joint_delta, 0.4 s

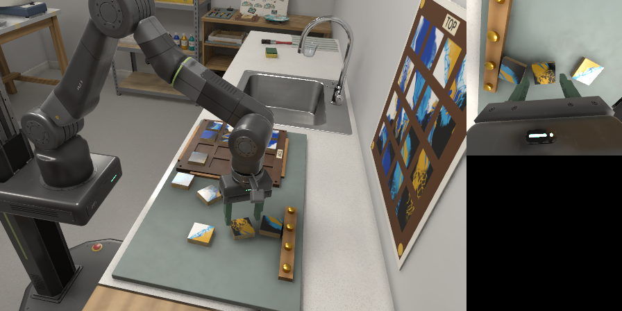R joints 9 47 69 0 65 55, 627 -152 65, -1 0 -100, -90 -44 1, 63. Torso joints 487. Base. Camera 676 -714 642, -11 81 -58, 98 17 5

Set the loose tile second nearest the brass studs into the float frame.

R501511504500486499494 B500500500
